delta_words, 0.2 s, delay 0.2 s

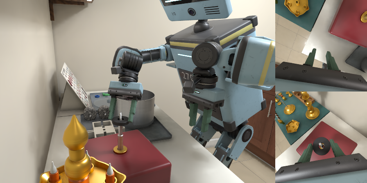R -50 266 594, -14 80 -59, -97 1 24, 57. L 188 259 535, -1 100 0, -55 -1 84, 34. Base. Camera 1261, 1 28 96, 100 -2 0

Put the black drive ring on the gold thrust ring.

R down 48 tipaway 0 close 5 L down 1 tipaway 0 B500500500
